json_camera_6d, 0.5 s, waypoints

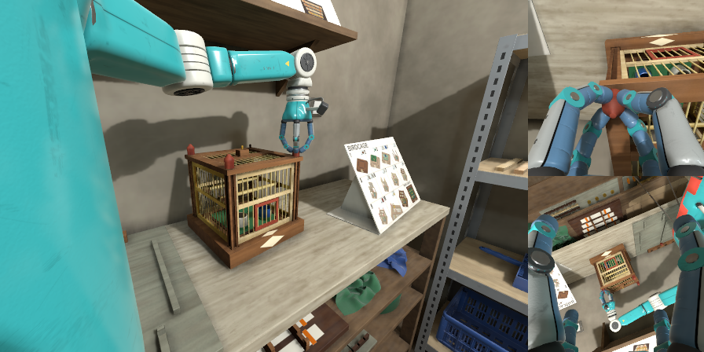R 355 -53 -111, -48 62 62, -71 -69 14, 126, tips 0 -73 123, 72 0 123, 0 72 123, -72 0 123. L 91 -77 589, 2 96 27, -17 27 -95, 14, tips 0 10 121, 14 0 122, 0 -17 122, -13 0 121. Base. Head 55 16. Camera 354, 0 -96 -28
{"right": {"position": [0.355, -0.053, -0.111], "rotation": [-0.516, 0.370, -0.772, -0.710, -0.689, 0.144], "gripper": 0.126, "thumb": [0.000, -0.073, 0.123], "index": [0.072, 0.000, 0.123], "middle": [0.000, 0.072, 0.123], "ring": [-0.072, 0.000, 0.123]}, "left": {"position": [0.091, -0.077, 0.589], "rotation": [0.985, 0.033, -0.170, -0.173, 0.271, -0.947], "gripper": 0.014, "thumb": [0.000, 0.010, 0.121], "index": [0.014, 0.000, 0.122], "middle": [0.000, -0.017, 0.122], "ring": [-0.013, 0.000, 0.121]}, "base": [0.000, 0.000, 0.000], "head": [0.960, 0.281]}

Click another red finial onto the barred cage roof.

{"right": {"position": [0.356, -0.053, -0.109], "rotation": [-0.516, 0.369, -0.773, -0.710, -0.689, 0.145], "gripper": 0.126, "thumb": [0.000, -0.073, 0.123], "index": [0.072, 0.000, 0.123], "middle": [0.000, 0.072, 0.123], "ring": [-0.072, 0.000, 0.123]}, "left": {"position": [0.090, -0.080, 0.589], "rotation": [0.985, 0.040, -0.169, -0.173, 0.261, -0.950], "gripper": 0.001, "thumb": [0.000, -0.015, 0.101], "index": [-0.022, 0.000, 0.090], "middle": [0.000, 0.020, 0.092], "ring": [0.022, 0.000, 0.090]}, "base": [0.000, 0.000, 0.000], "head": [0.960, 0.281]}
